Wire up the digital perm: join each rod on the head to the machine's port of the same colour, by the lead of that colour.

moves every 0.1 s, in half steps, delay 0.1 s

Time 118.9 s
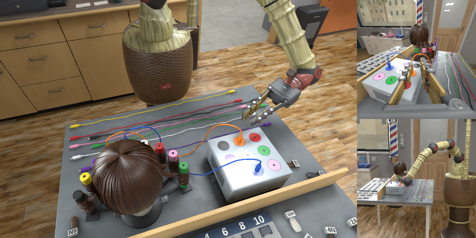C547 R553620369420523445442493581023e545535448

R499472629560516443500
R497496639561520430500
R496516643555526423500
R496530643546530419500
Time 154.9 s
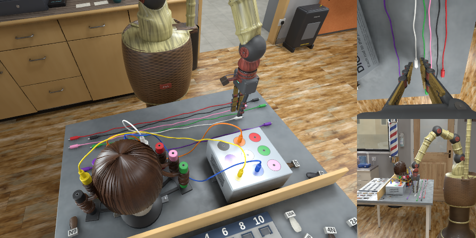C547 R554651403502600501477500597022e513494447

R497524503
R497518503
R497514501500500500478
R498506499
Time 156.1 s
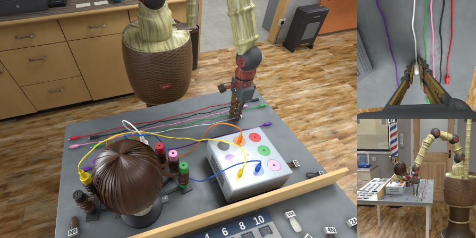C547 R554659403502600501477500597012e516499444

R497472501
R498440499500496506500
R500412496503488514500
R504386484504478528500
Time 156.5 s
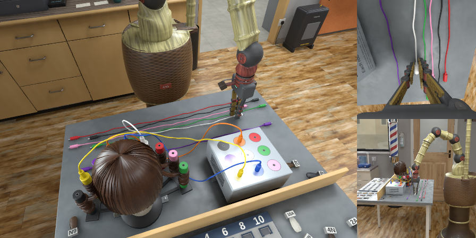C547 R554653403501600501476500597012e514496447

R506374470504470543500
R509374445497464561500
R511386420487462575500
R509402398472462584500
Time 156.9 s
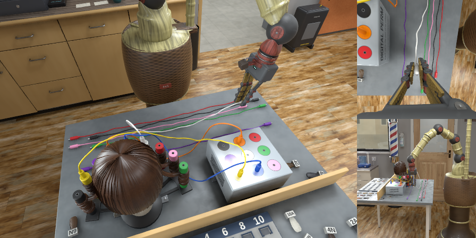C547 R555629396474596500459489590012e518490451

R508418385458464587500
R504438374443466582500
R499460370431468573500
R491492373427470561500
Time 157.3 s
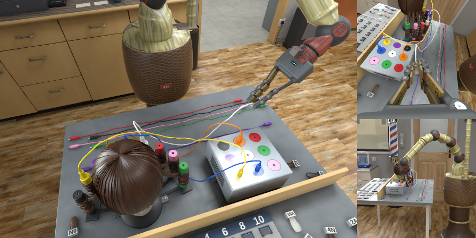C547 R557612372429563467446482582012e537506447

R486522386433474548500
R479550414447480534500
R477564441465486522500
R479558466480490511500
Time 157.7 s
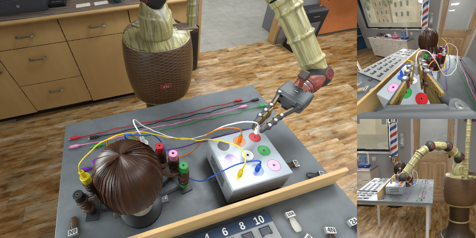C547 R555616349423514438437496578012e547533439

R482544482
R488526493
R494512500
R497502501
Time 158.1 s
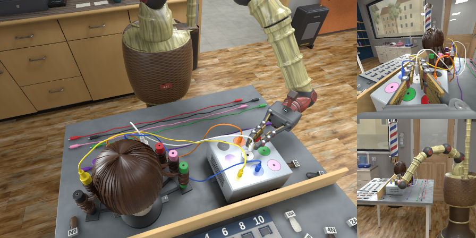C547 R551626344425504434434500575012e547544435

hold
hold
hold
R497496501498500499500
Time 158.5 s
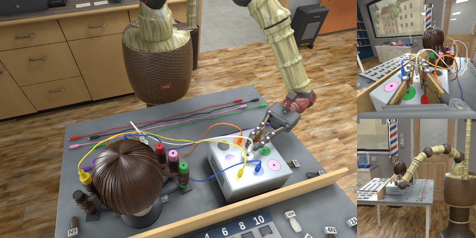C547 R551627344425505434434500575012e548545435

hold
hold
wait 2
R497502503
R495508502
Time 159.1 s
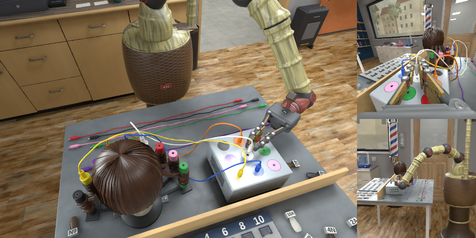C547 R551627344425504434434500575012e548545435

R495512502
R495512502
R497514503
R497514501
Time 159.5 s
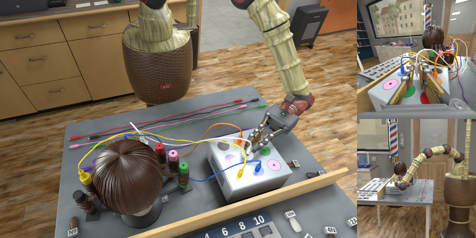C547 R551630344425504434434500575012e548547434

R497514501
R497516501
R497520501
R497518501
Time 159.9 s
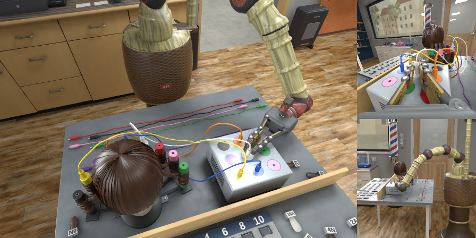C547 R551632344425503434434501575012e548551434

hold
hold
hold
R497506503
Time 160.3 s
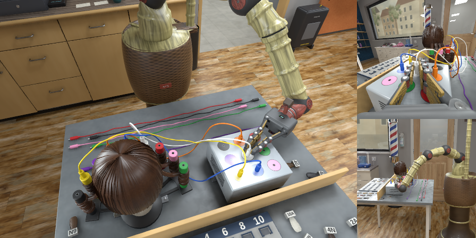C547 R551632344425502434434501575012e549552434

R497498503
R497496503
R497494503
hold
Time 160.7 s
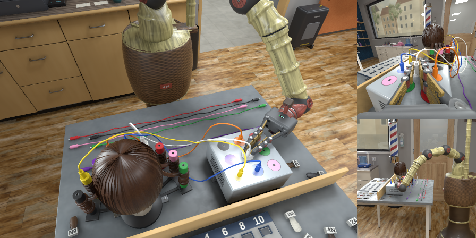C547 R551632344425504434434500575012e548551434

hold
hold
hold
R498492504
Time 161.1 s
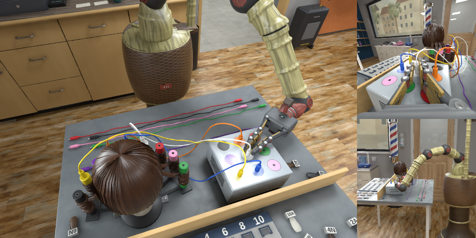C547 R551632344425504434434500575012e548550434

hold
hold
R498492506500500500510
hold
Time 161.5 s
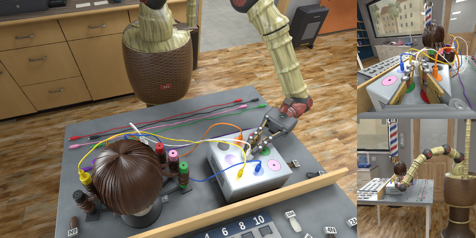C547 R551632344425505434434500575012e548549434

hold
hold
hold
R497496501
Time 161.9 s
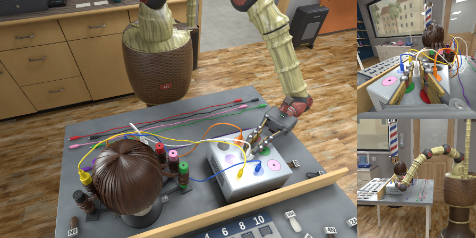C547 R551632344425504434434500575020e548549434

hold
hold
R500496504
R508494512
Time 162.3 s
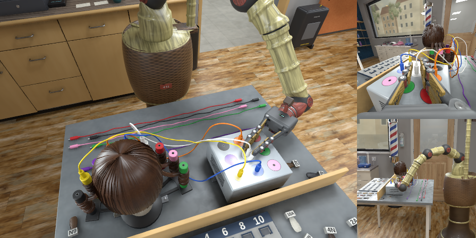C547 R551632344425504434434500575022e548549434

R516484519503502499500
R522466526507504494500
R526438532519508486500
R526412537534514475500
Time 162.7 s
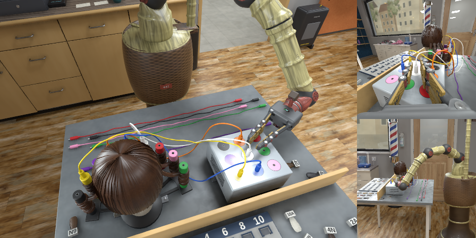C547 R555628348424509436435499576022e550546437

R531408552547522459500
R537428569558528444500
R546464584561530430500
R550500590558530422500
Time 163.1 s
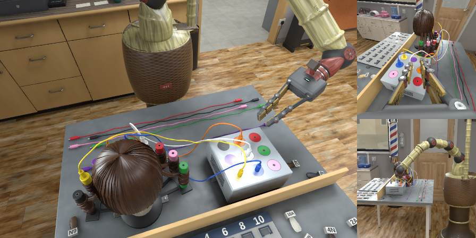C547 R563613360425552458446490584022e545521442

R551532592550530415500
R546556592539530410500
R542568587527530414500
R537574580518530425500
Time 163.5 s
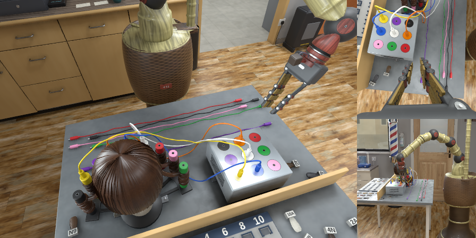C547 R573621379466594492458492591022e531502444

R530572564510526444500
R524566547504518463500
R516554530502510479500
R507540520502504490500
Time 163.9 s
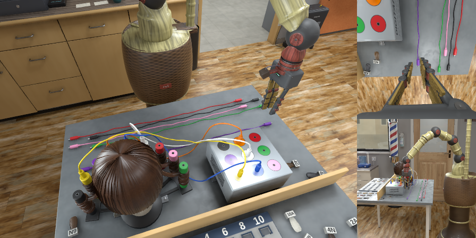C547 R580636391500600500472500596022e523496446

R502522512
R499510508
R498502504
hold
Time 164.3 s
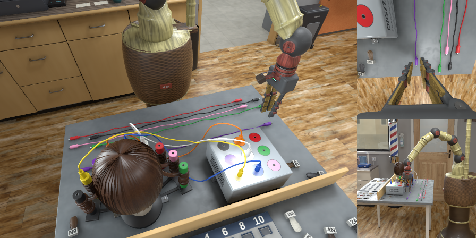C547 R581641392502600501473500596022e523498446

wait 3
R497498501
hold
R497498501
hold
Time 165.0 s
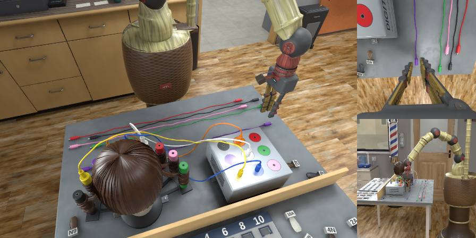C547 R581641392502600501473500596022e523499446

hold
R497510501
R500528500
R500548500
R503556499
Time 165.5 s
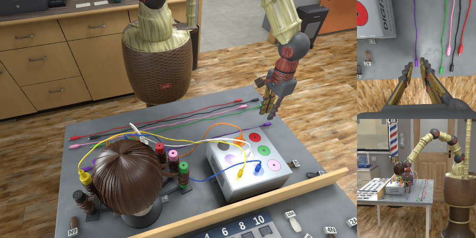C547 R581646392502600501473500596022e525501445

R501554503
R501542503
R499526502
R497514501498502499478
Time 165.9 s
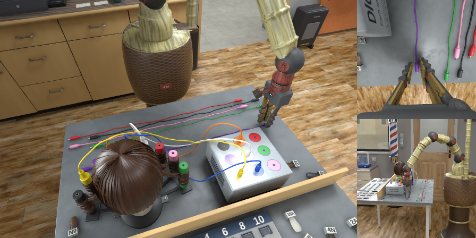C547 R582657392502600501473500596022e528508441

R497506501
R497502501
R497500501
hold
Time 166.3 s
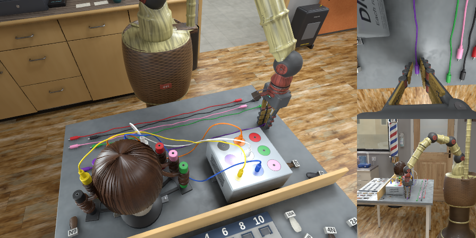C547 R582659392502600500473500596019e529510441

hold
hold
hold
hold
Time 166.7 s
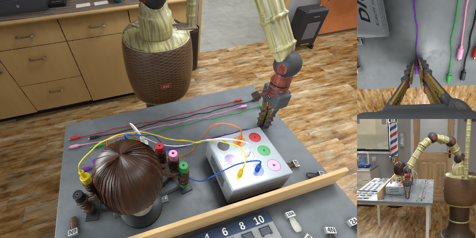C547 R582659392502600500473500596012e529510441

R499486502
R497472501503502499500
R496442498507512499500
R493418497515528500500
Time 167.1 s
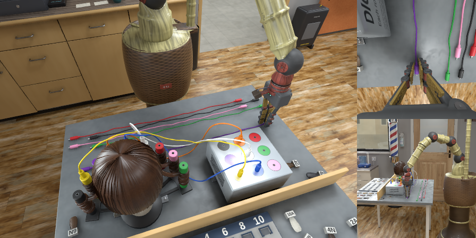C547 R582655392503600501475500597012e528508441

R487398490526550500500
R481390484537570500500
R475394477546584499500
R469404474549590501500
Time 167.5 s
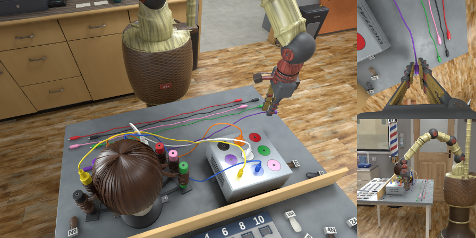C547 R579635389507598519514481597012e521500440

R465418470552590500500
R461426469553590498500
R455434467554590496500
R452438463554588494500
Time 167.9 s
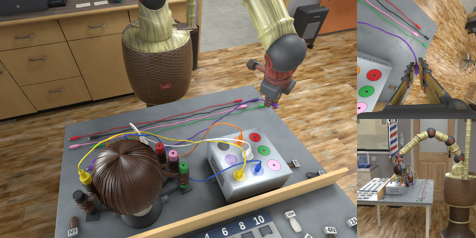C547 R572619383529587541566451557012e510498431

R449446462558588491500
R445454460558588489500
R444460458557586487500
R442464457556584484500
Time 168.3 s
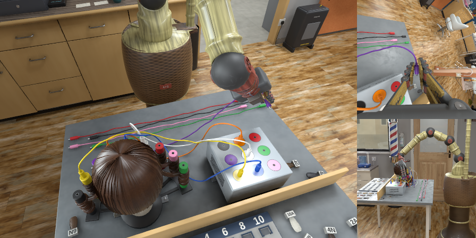C547 R562609375561566543577438486012e494497424

R439472453558584480500
R438478451557584476500
R437486448555582471500
R436494446553582466500
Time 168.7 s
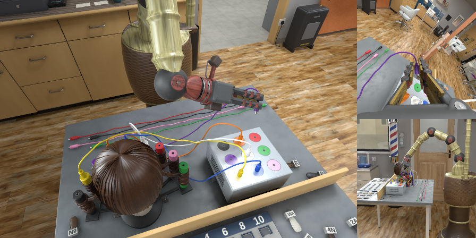C547 R549604365590540518539448424012e479497423

R434508440550580462500
R436524435549580460500
R444544432543576459500
R455562436535568462500
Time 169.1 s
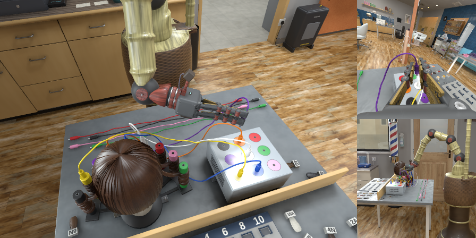C547 R536607352595515473477478405012e469501420

R470574447523550470500
R485574462513534479500
R499560476506518490500
R505542489
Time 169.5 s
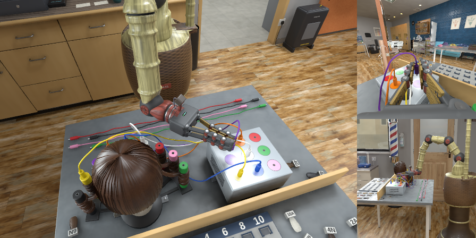C547 R530622341584504446445500416012e470517412

R505522498
R502508501
R502500501
hold
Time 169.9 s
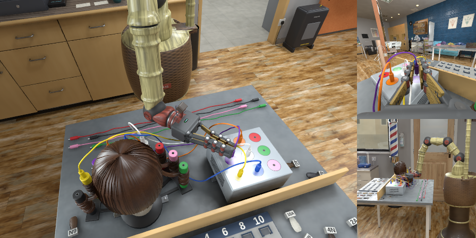C547 R531626340583504444444500417012e471523410

hold
hold
hold
hold
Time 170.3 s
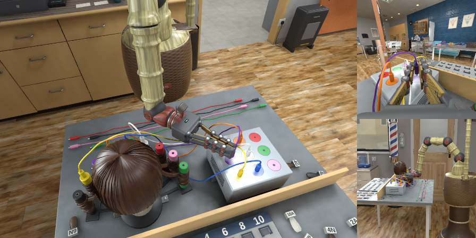C547 R531627340583504445445500417012e472523409

hold
R501498503
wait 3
R498500504
R501506503
R501512503
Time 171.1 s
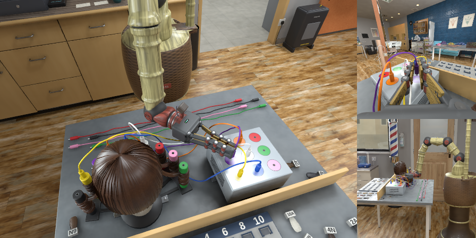C547 R532627340583504445445500417012e472523409

R501514503
R499514502
R499514502
R499516502
